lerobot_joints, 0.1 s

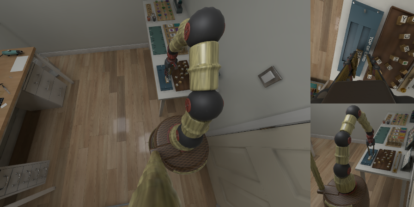R joints 10 21 28 93 0 37 -24, 592 -94 76, 1 0 -100, 24 -97 0, 31. Torso joints 203. Base. Camera 32 177 869, 36 -9 -93, -25 -97 0
{"j1.pos": 9.7, "j2.pos": 21.1, "j3.pos": 28.2, "j4.pos": 93.1, "j5.pos": 0.3, "j6.pos": 36.9, "j7.pos": -23.9, "grip.pos": 24, "t1.pos": 203.3, "forward.pos": 0.0, "left.pos": 0.0, "turn_left.pos": 0.0}

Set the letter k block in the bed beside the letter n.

{"j1.pos": 10.7, "j2.pos": 20.7, "j3.pos": 28.3, "j4.pos": 93.2, "j5.pos": -0.3, "j6.pos": 37.1, "j7.pos": -43.2, "grip.pos": 24, "t1.pos": 203.3, "forward.pos": 0.1, "left.pos": 0.0, "turn_left.pos": 0.0}
